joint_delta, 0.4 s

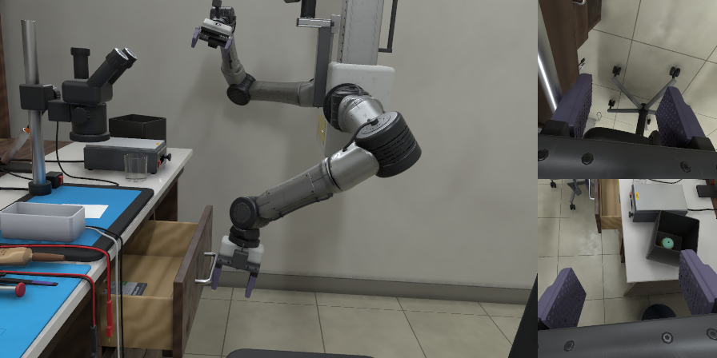R joints 82 31 -34 108 -77 86 -19, 461 -82 556, 13 81 -57, 97 2 25, 94. L joints 87 96 -123 115 -122 51 -57, 317 550 45, 19 14 -97, -98 1 -19, 65. Torso joints 111. Base. Camera 259 1511 565, -1 -96 -27, -100 -1 6

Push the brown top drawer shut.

R500500500499500500499500 L492369525388505471544501 B500500500
